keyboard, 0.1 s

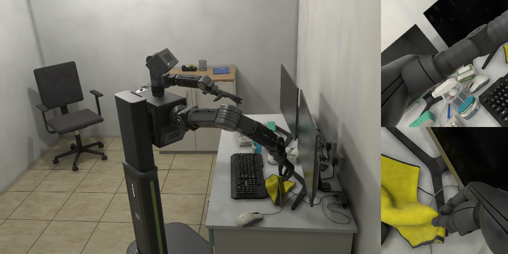R 358 956 1520, -25 97 -6, 94 26 22, 0, tips 19 35 105, 18 48 107, 3 38 103, -10 38 102, -23 39 91. L 159 784 2047, 24 95 -19, -93 29 25, 81, tips 102 -1 27, 20 -110 93, 3 -115 97, -15 -122 82, -32 -103 71. Camera 1087, -3 40 92, 100 8 0

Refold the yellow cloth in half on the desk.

R> d8 f10 s3 e2 l2
